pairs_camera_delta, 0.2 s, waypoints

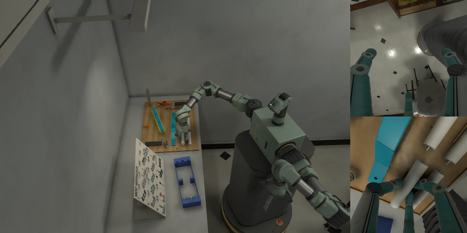R 61 154 2081, 5 71 71, 100 -5 -2, 22, tips 0 -23 146, 14 10 144, -14 10 144. L 480 398 1394, 6 70 71, -31 -66 68, 142, tips 0 82 147, 71 -41 147, -71 -41 147. Base. Camera 1624, -6 -70 -71

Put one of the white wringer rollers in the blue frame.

R: position x=-1 y=-16 z=-16 grip=-15 thumb thumb_x=+0 thumb_y=+6 thumb_z=-2 index index_x=+2 index_y=-5 index_z=-1 middle middle_x=-2 middle_y=-5 middle_z=-1 | L: position x=+0 y=+0 z=+0 rotation rx=+0.0 ry=+0.0 rz=+0.1
